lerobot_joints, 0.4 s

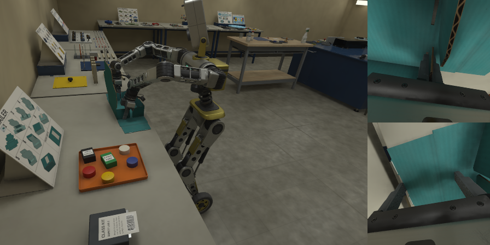R joints 94 55 -114 81 98 -69 20, 490 -358 14, 0 4 -100, -6 100 4, 106. L joints 103 3 -126 83 -90 53 -99, 506 -3 17, 30 0 -96, 0 100 0, 3. Torso joints 407. Base. Camera 705 1223 708, -38 -78 -50, -92 39 9
{"right_j1.pos": 94.5, "right_j2.pos": 55.3, "right_j3.pos": -114.2, "right_j4.pos": 80.7, "right_j5.pos": 98.2, "right_j6.pos": -69.4, "right_j7.pos": 19.7, "right_grip.pos": 96, "left_j1.pos": 102.5, "left_j2.pos": 3.0, "left_j3.pos": -126.2, "left_j4.pos": 82.8, "left_j5.pos": -90.3, "left_j6.pos": 53.3, "left_j7.pos": -98.8, "left_grip.pos": 2, "t1.pos": 407.0, "forward.pos": 0.0, "left.pos": 0.0, "turn_left.pos": 0.0}

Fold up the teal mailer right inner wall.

{"right_j1.pos": 95.4, "right_j2.pos": 56.5, "right_j3.pos": -111.6, "right_j4.pos": 80.1, "right_j5.pos": 102.5, "right_j6.pos": -71.8, "right_j7.pos": 16.5, "right_grip.pos": 95, "left_j1.pos": 100.6, "left_j2.pos": 2.3, "left_j3.pos": -126.4, "left_j4.pos": 80.9, "left_j5.pos": -89.7, "left_j6.pos": 52.8, "left_j7.pos": -100.5, "left_grip.pos": 4, "t1.pos": 406.1, "forward.pos": 0.0, "left.pos": 0.0, "turn_left.pos": 0.0}
